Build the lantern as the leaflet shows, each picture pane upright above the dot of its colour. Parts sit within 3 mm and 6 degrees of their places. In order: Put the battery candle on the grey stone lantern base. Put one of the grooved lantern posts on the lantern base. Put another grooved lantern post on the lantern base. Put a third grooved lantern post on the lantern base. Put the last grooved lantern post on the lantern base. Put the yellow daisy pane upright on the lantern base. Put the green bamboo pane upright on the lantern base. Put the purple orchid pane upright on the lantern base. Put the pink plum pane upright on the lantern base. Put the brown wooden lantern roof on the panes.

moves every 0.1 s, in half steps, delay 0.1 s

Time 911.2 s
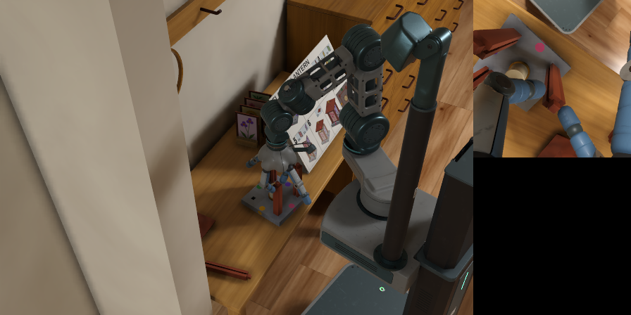C544 R512814548500600500430500428029t500476657i615500646m500524657r385500646e570713570

R461446463500494500500i505500495r495500495
R433470440500490500500
R412496424501486499500r498500498
R405512417501482499500
R408518417501480501500e402528442
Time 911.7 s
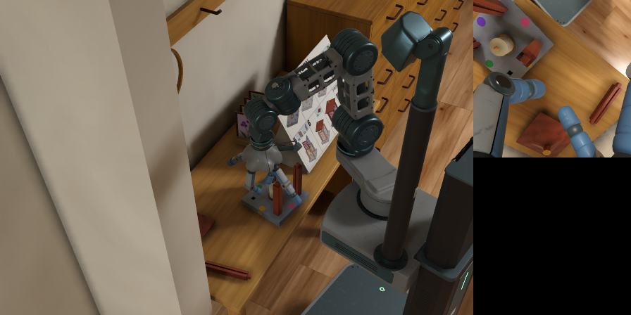C544 R498804536501600500436500424029t500476657i623500639m500524657r377500639e559714565

R412524418500478503500
R416530417499478501500
R417538413499478501500
R422548414500478503500
R429560424499478504500
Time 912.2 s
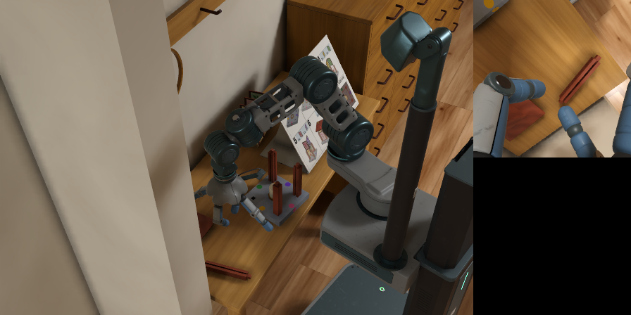C544 R475811513501600500452501412029t500476657i624500639m500524657r376500638e532722548

R434574444497482503500
R446586477499486501500
R465582501500490503500
R482562507
R491538506
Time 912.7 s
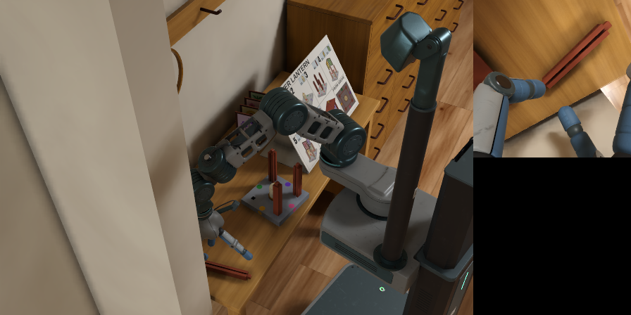C544 R459831502501600500466501406029t500476657i624500639m500524657r376500638e515735535

R497518503
hold
hold
hold
R501516501
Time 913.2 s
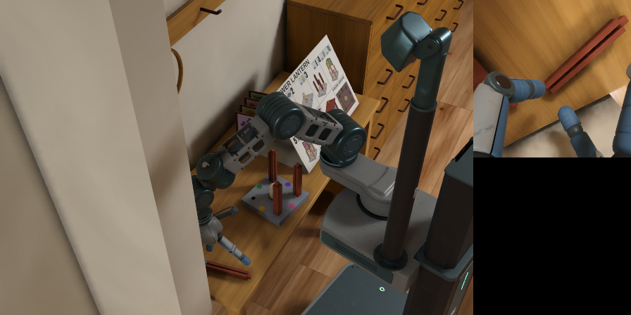C544 R458836502500600500466500406029t500476657i624500639m500524657r376500638e513737534

R501534501
R501546501
R500550500
R500540500
R500526500
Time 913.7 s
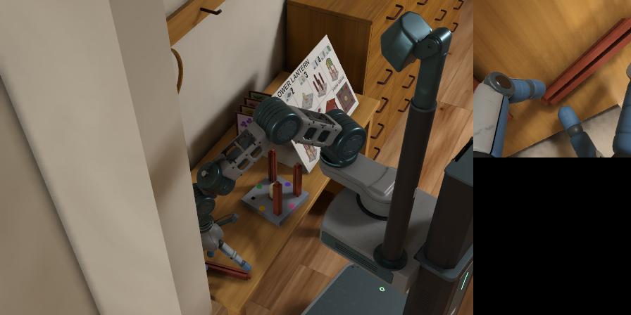C544 R458845503500600500466500406029t500476657i624500639m500524657r376500638e511741533

R501512501
hold
hold
hold
Rt500504500m500496500
hold
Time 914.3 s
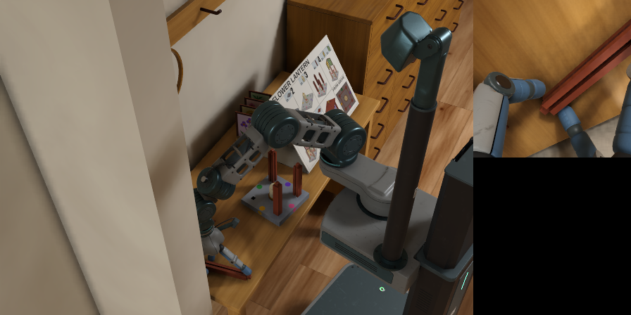C544 R458849503500600500466500406029t500476657i624500639m500524657r376500638e510742532

Rt500504500
Rt500504500m500496500
Rt500504500
Rt500504500m500496500
Rt500501500m500499500
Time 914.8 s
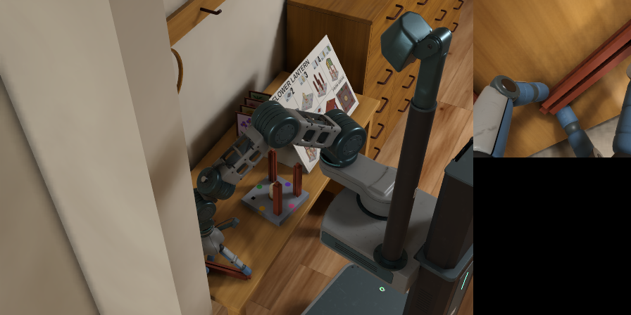C544 R458849503500600500466500406019t500482657i624500639m500519657r376500638e510742532

Ri499500501m500499499r502500502
R500496500t500500499r503500503
R500488500i498500501r503500503
R501474499t500501499i499500501m500498499
R504456499i498500502r501500500
R509440497i498500502
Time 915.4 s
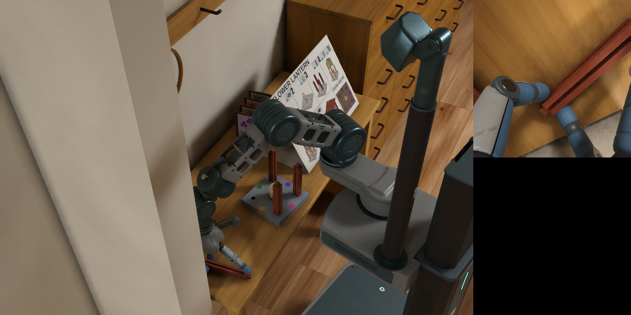C544 R458846503500600500466500406018t500482657i622500640m500519657r379500641e511741533

R516428496r501500500e531472514
R524424490i500500499r501500501
R533422488r500500501
R541428485
R547436485t500501500r501500501
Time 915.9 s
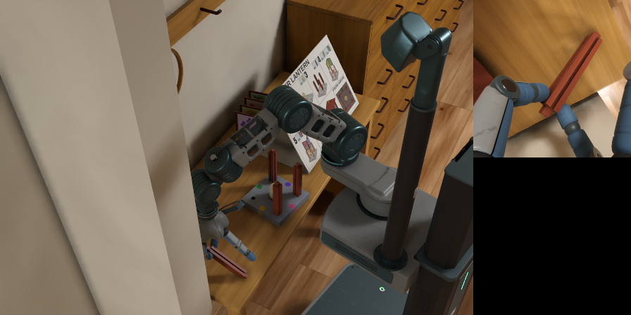C544 R463827501499600500466500406018t500482657i621500641m500519657r380500641e519732536

R548448484
R545462484r499500499
R534476486r500500499
R524486490
R514494494r501500501
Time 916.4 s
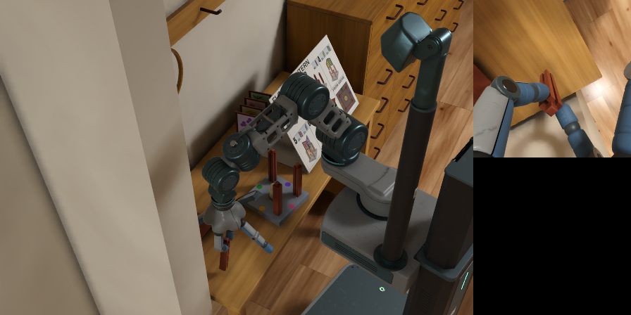C544 R475814496499600500466500406018t500482657i621500641m500519657r380500642e529725538

hold
R501500501
hold
hold
R508490509t500505498m500492497
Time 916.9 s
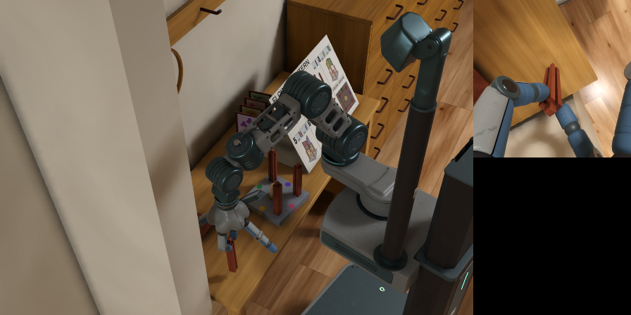C544 R477814496500600500466500406018t500482657i621500641m500519657r381500642e530724539

R520480523500504500500t500511495i498500502m500484493r503500502
R532476553500510500500t500516492i495500504m500477487r506500505
R539478577499518499500i492500506r507500505
R534480595499524499500t500513493i493500505m500479489r507500505
R527480602500528500500t500512494i493500505m500481490r507500505
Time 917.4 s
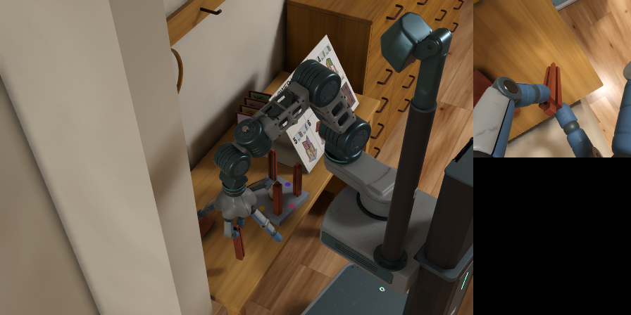C544 R483809506500600500459500409014t500484657i617500644m500517657r386500646e538720547

R523480603501528499500t500511494i493500505m500482490r507500505
R522480605501528499500i493500505r507500504
R519480608501524499500t500510495i493500504m500483491r502500501
R517480612501520499500i495500503
R516484613i496500502r502500501
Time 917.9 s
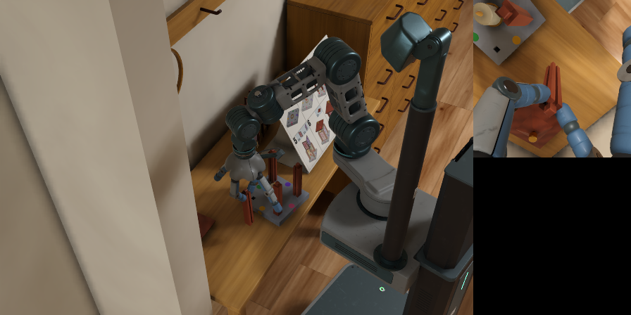C544 R489804534500600500438500422015t500484657i607500651m500517657r395500653e552715562

R516490613500504500500i496500502r504500502
R509504601
R501518581i496500502r503500502
R497526548i496500502r503500502
R497526523
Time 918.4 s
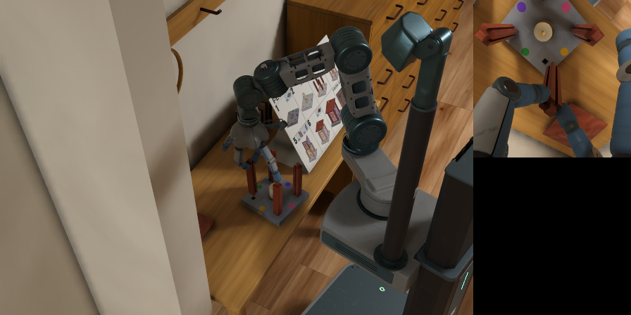C544 R492803562500600499434499425015t500484657i601500654m500517657r398500654e560715571

R500516508r500500499
hold
R500500500
Ri499500500r503500501
Rt500509496i508500495
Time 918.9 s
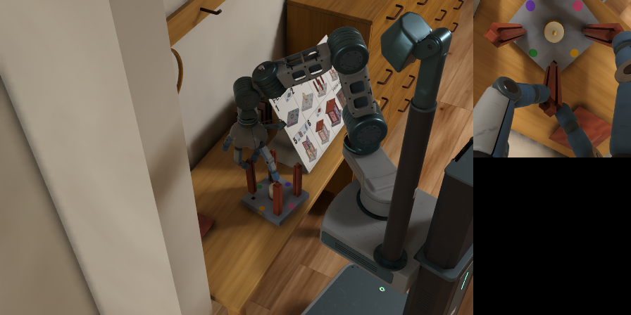C544 R492807565500600500434500425015t500484657i598500656m500517657r399500654e559715571

Ri514500492
Ri515500491r502500501
Ri515500490m500484491
Ri513500490
Ri512500490
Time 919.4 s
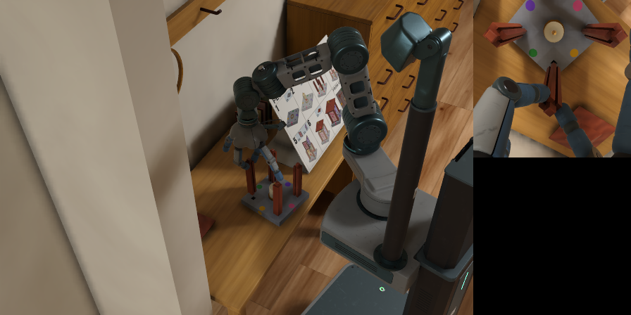C544 R492807565500600500434500425015t500483657i615500645m500517657r403500656e559715571

Rt500510495i509500492m500484492
hold
hold
hold
R500502500
R500506500
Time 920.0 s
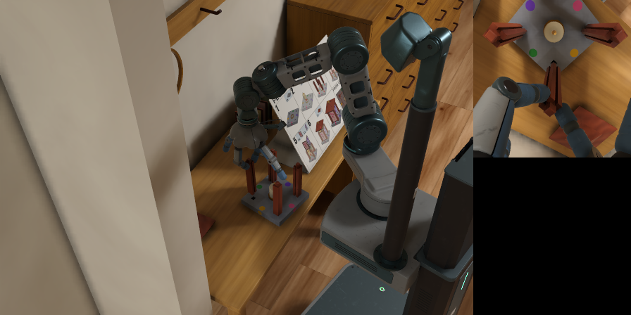C544 R492807565500600500434500425015t500483657i626500636m500517657r403500656e559715571

R500510500
R500510500
R501508501
R503508500
R503510500
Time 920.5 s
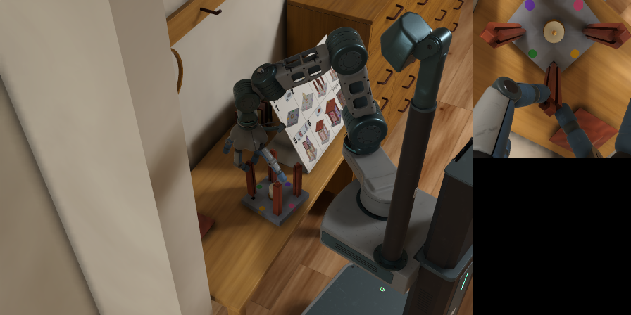C544 R492809565500600500434500425015t500483657i626500636m500517657r403500656e558715571

R500510500
R500508500
R500508500
R500508500
R500508500
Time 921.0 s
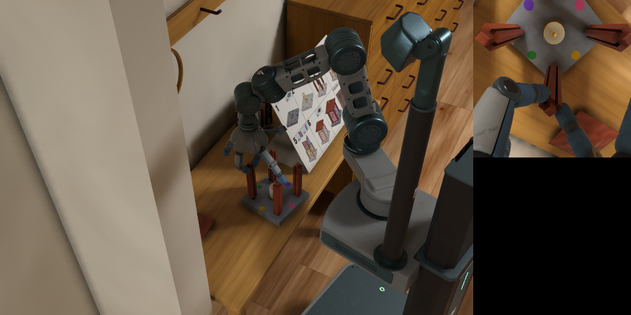C544 R492812565500600500434500425015t500483657i626500636m500517657r403500656e557716571

R501506499
R504506496
R506506494
R503506497
R501506499
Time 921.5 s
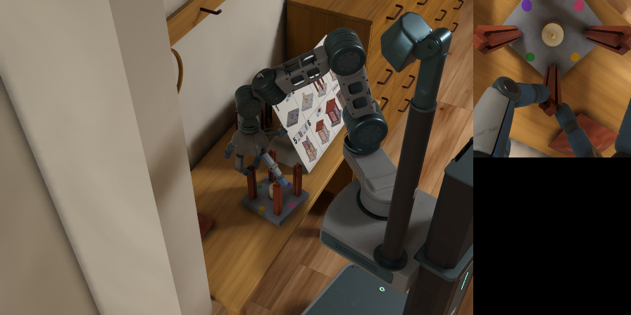C544 R493814564500600500434500425015t500483657i626500636m500517657r403500656e557716571

R500506500
R500504500
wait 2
Rt500506497m500490495
Rt500501499m500498499
Rt500498500m500502500
Rt500496500m500504500
Rt500495500m500505500
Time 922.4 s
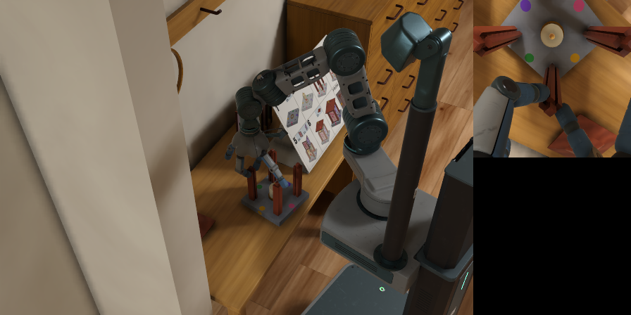C544 R493815564500600500434500425017t500482657i626500636m500518657r403500656e557716571

hold
Rt500497500i499500501r488500494
Rr482500490
R500496500m500501500r485500491
R500484500i499500501r486500490
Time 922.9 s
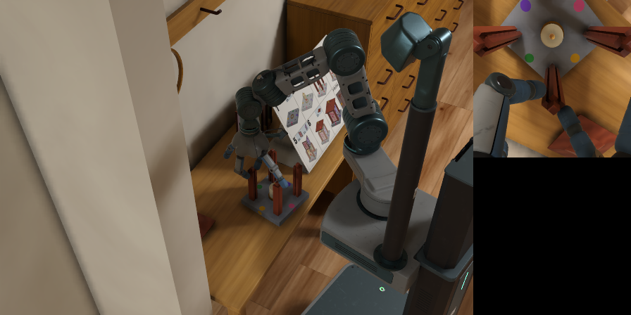C544 R493815564500600500434500425028t500477657i625500637m500523657r394500651e557716571

R500470500r489500491
R500458500r491500492
R500456500r494500495
R500466500
R499478499
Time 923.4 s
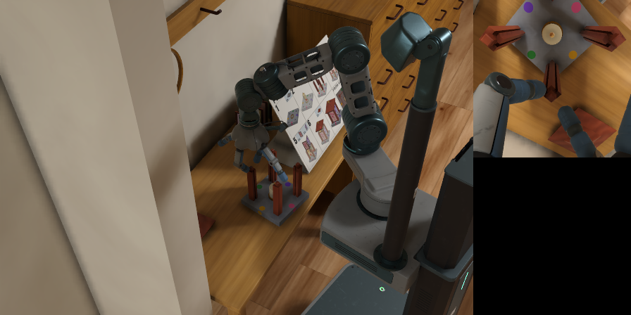C544 R493806564500600500434499425028t500476657i624500638m500524657r377500639e561715571

hold
R500498500
hold
hold
Rt500506500i494500505m500494500
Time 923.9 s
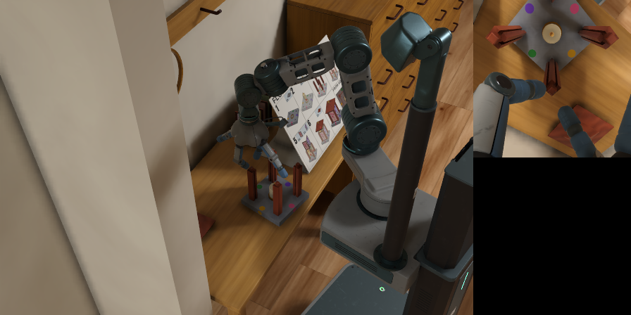C544 R493804564500600500434500425028t500476657i624500638m500524657r376500638e561715571

Ri486500511r511500509
Ri486500511r512500510
Ri485500510
Ri488500507r508500506
Ri491500505r504500503
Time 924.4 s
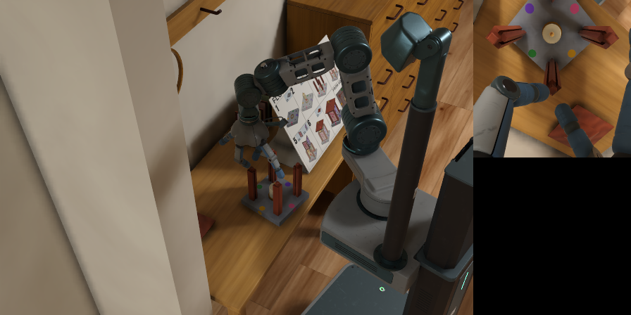C544 R493804564500600500434500425017t500482657i610500648m500518657r386500647e561715571

Ri492500504
Ri493500503
Ri494500502r499500499
Ri495500501r498500498
Ri495500501r499500499
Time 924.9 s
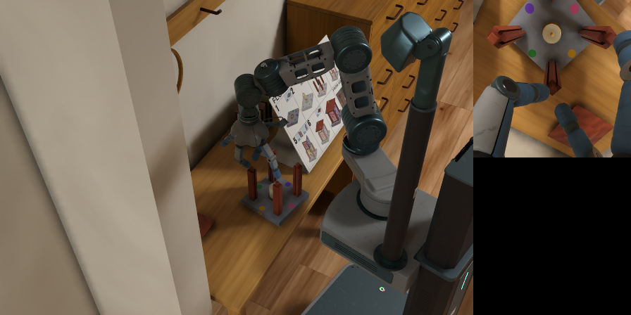C544 R493804564500600500434500425017t500482657i598500655m500518657r390500649e561715571

Ri494500501r503500501
Ri493500502r504500502
Ri493500501r508500504
Ri493500501r507500504
Ri494500501r508500504
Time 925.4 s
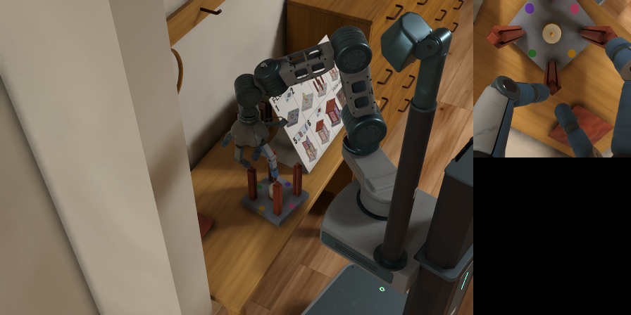C544 R493804564500600500434500425017t500482657i589500657m500518657r393500650e561715571

Ri494500501r506500503
Ri494500500r505500502
Rr504500501
Rr504500501
Ri499500500r504500501
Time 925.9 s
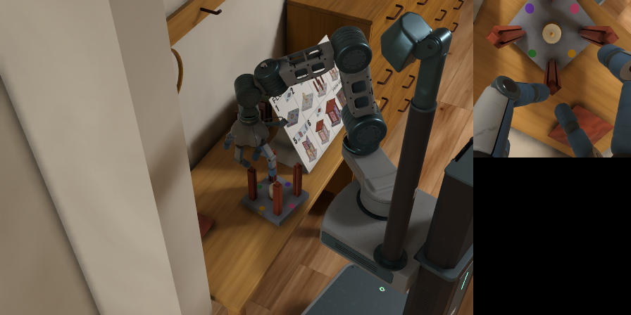C544 R493804564500600500434500425017t500482657i579500657m500518657r403500655e561715571

Rr505500501
Rr505500501
Rr505500501
Rr506500501
R500500503r506500501
R494498520500498500500r506500501
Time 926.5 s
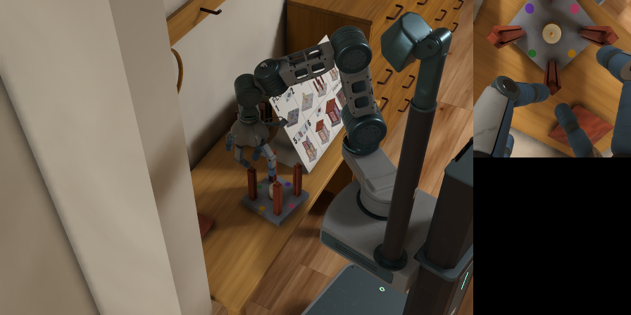C544 R493804564500600500434500425017t500482657i579500657m500518657r411500657e561715571

R488498542500496500500r506500500
R479500576500494500500r505500500
R473504604500492500500r505500500
R470508618500490500500e469520536
R472510623501488501500e466526542
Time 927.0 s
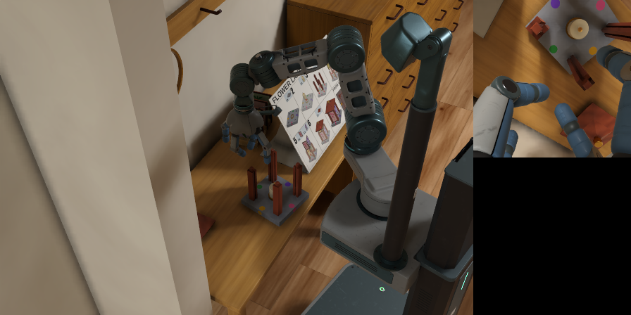C544 R489804579500600499437500422017t500482657i579500657m500518657r419500657e557716574

R476512624501486501500
R482514624501484501500
R489516626503484500500
R500514626503484500500
R521502619501482501500
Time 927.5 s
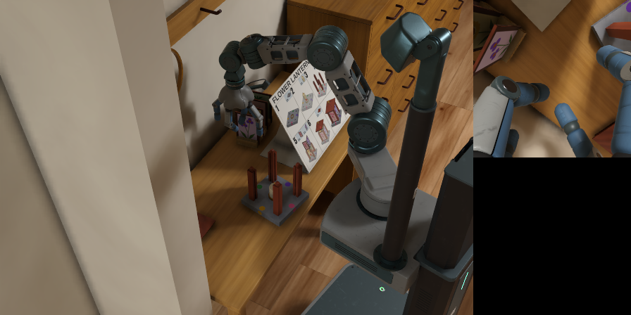C544 R483808613501600499448500414017t500482657i579500657m500518657r421500657e548723587

R541490614501482501500
R550490602501486501500
R544500588501492501500
R526514555
R512524524
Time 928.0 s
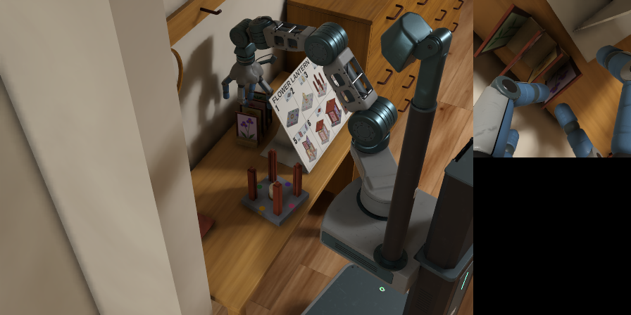C544 R493807642500600499461499408017t500482657i579500657m500518657r421500657e549728599

R503518506
R500508500
hold
hold
R500510500
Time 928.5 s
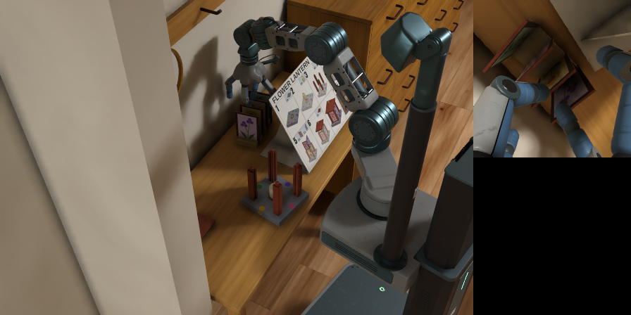C544 R494811645500600500461500408017t500482657i579500657m500518657r421500657e549729601

R503524500
R503534500
R500536500
R499528501
R500518500
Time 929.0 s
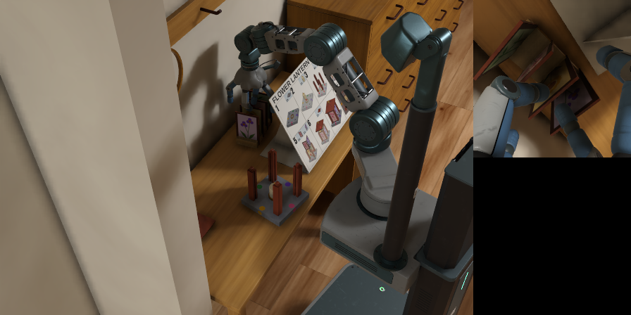C544 R495817645500600500461500408017t500482657i579500657m500518657r421500657e549731602

R501508499
hold
hold
hold
Rt500510500m500493500
hold
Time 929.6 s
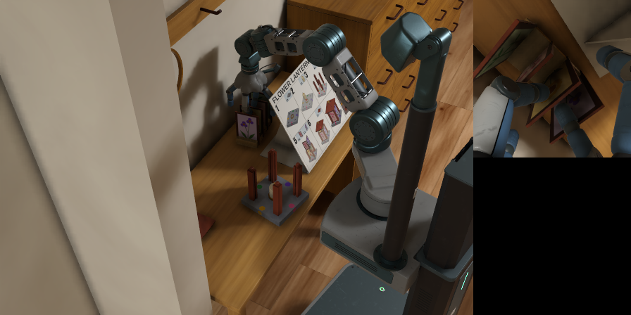C544 R495820645500600500461500408017t500482657i579500657m500518657r421500657e548731602

Rm500493500
Rm500494499
Rt500502499m500493498
Rt500503498m500490496
Rt500504497m500489495
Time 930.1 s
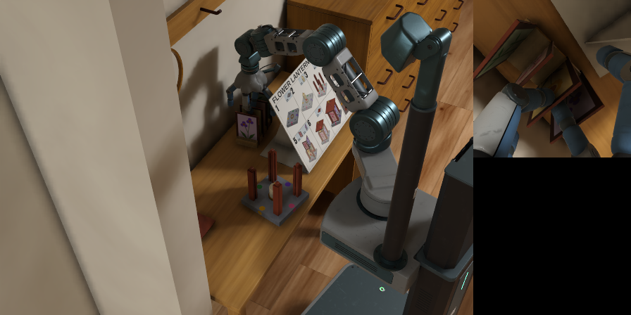C544 R495820645500600500461500408001t500491658i579500657m500510658r421500657e548731602

Rt500505496m500487494
Rt500507496m500487493
Rt500509495m500487492
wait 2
R500488500
R500474500
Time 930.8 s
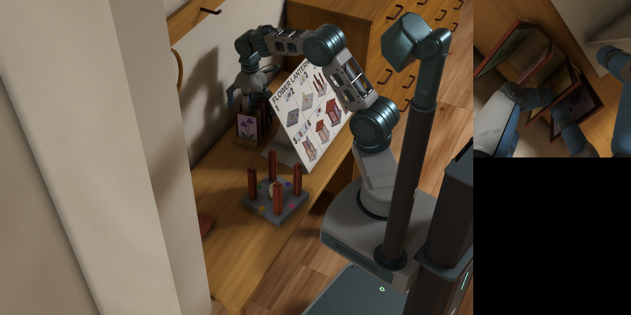C544 R495820645500600500461500408000t500490657i579500657m500508657r421500657e548731602

R500452500
R497432497500502500500
R493410493500504500500e507488490
R489396486499506499500
R489388477500506500500
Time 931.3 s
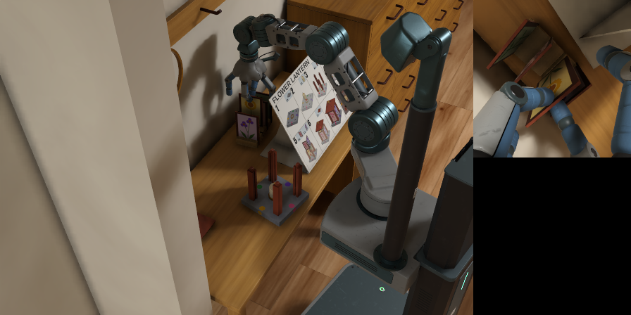C544 R494805644500600500459500409000t500490657i579500657m500508657r421500657e550728600

R489390463500508500500
R499406436499510499500
R511430414499510499500
R511456394499510499500
R505474383499512499500
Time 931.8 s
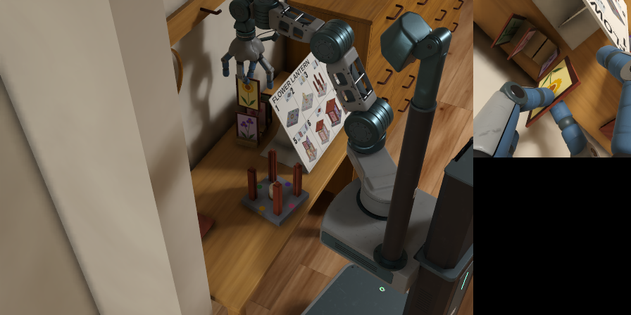C544 R493778631500600500452500412000t500490657i579500657m500508657r421500657e553721591

R503488380499510499500
R504492378499508499500
R508492377499508499500
R507492376499510499500
R506494377500510500500
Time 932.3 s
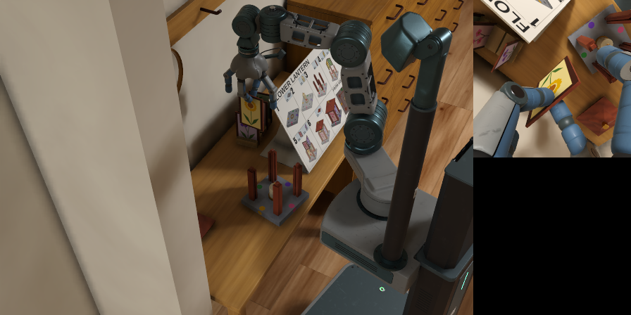C544 R495774599500600500444500417000t500490657i579500657m500508657r421500657e563714577

R507496378500510500500
R511498380499510499500
R514502383499510499500
R519516397499508499500
R523530418499506499500
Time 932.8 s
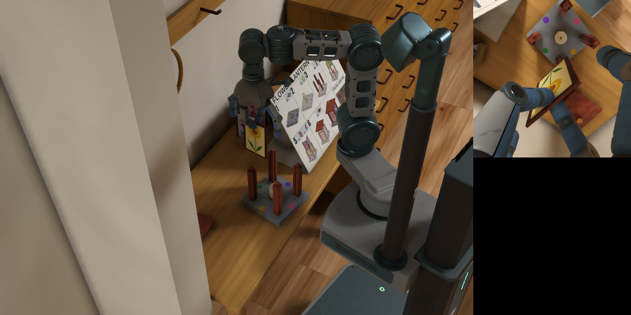C544 R497773567500600501436500423000t500490657i579500657m500508657r421500657e570713570

R522536454499504499500
R516532482
R507520496
hold
hold
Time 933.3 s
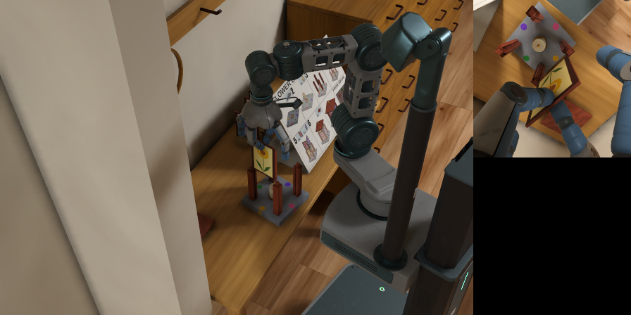C544 R502780555500600500434500425000t500490657i579500657m500508657r421500657e573713570

hold
R501500501
R504502504
R504506504
R503508503
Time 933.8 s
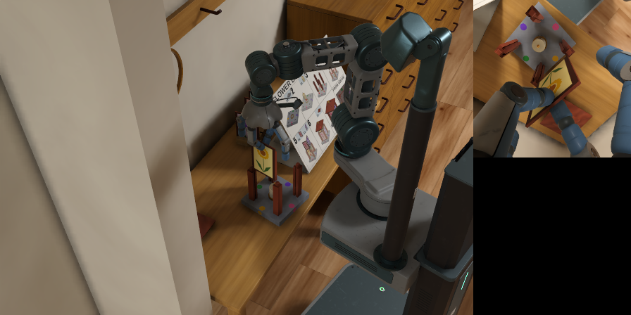C544 R502780556500600500434500425000t500490657i579500657m500508657r421500657e573713570

R500508500
R500508500
R500508500
R500508500
R500508500
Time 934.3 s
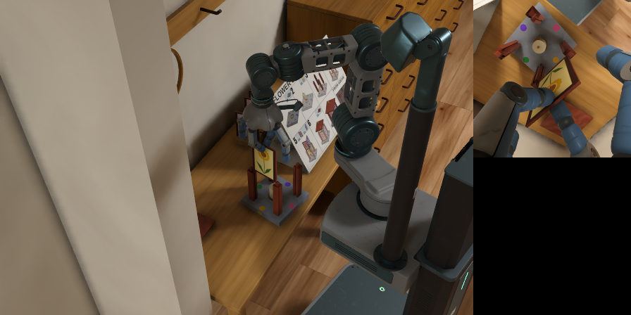C544 R503782556500600500434500425000t500490657i579500657m500508657r421500657e573713570

R500510500
R500510500
R500508500
R500506500
hold
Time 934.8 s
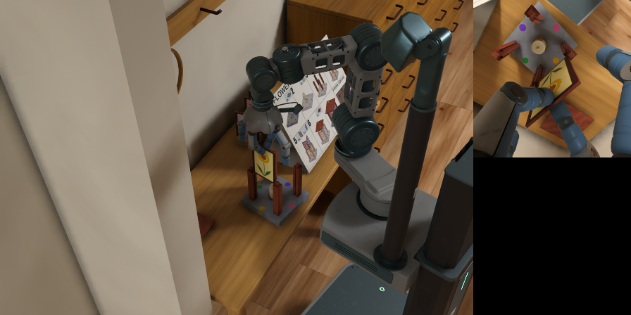C544 R503785556500600500434500425000t500490657i579500657m500508657r421500657e573713570

hold
hold
R501508501
R500520500
R500536500
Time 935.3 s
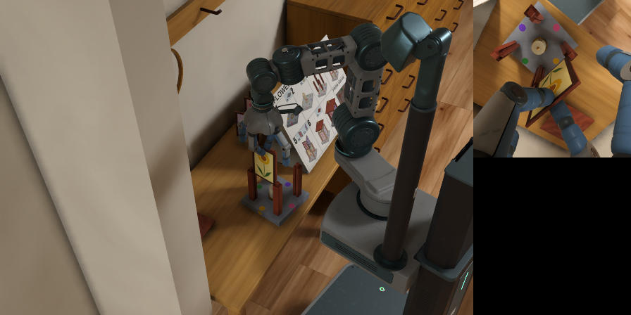C544 R503787556500600500434500425000t500490657i579500657m500508657r421500657e573713570

R499548499
R500556500
R500558500
R501558499
R501558499
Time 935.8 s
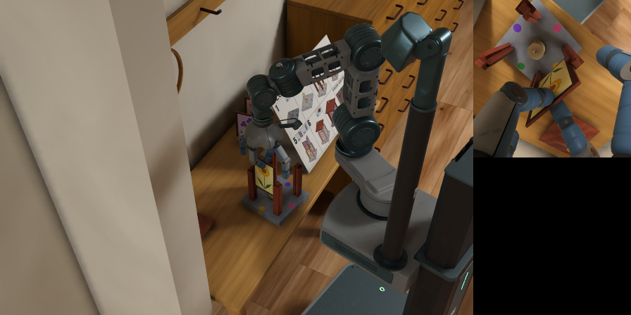C544 R503801556501600500434501425000t500490657i579500657m500508657r421500657e570713570

R500554500
R500548500
R500540500
R500530500
R500522500
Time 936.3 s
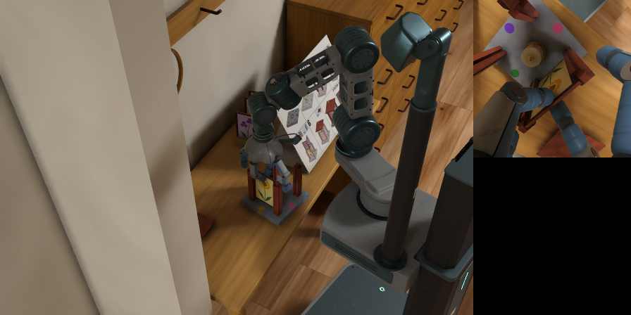C544 R503814556501600500434500425000t500490657i579500657m500508657r421500657e564713569

R500512500
R500506500
hold
hold
Rt500491500m500507500
Rt500491498
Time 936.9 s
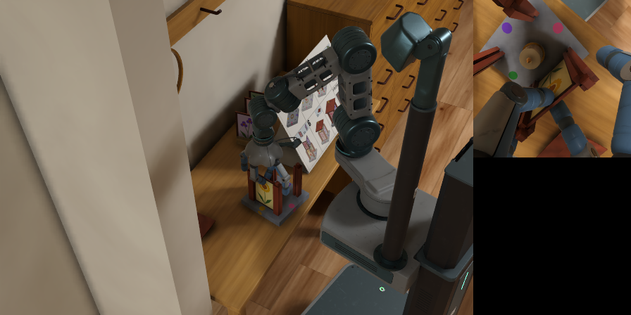C544 R503816556500600500434500425000t500490657i579500657m500508657r421500657e562713568

Rt500491498
Rt500494500m500507500
Rt500499502m500505501
Rm500503501
Rt500502502
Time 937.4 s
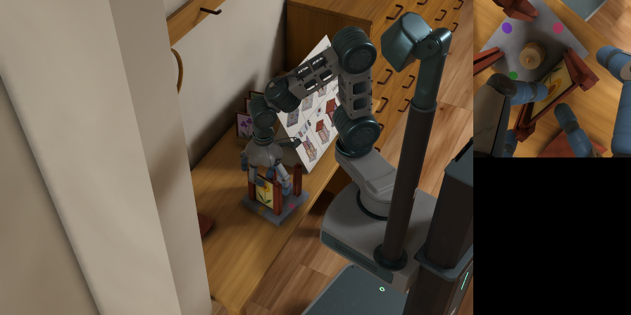C544 R503816556500600500434500425019t500481657i579500657m500518657r421500657e562713568

hold
hold
hold
hold
R501478501500502500500
R500456506500506500500
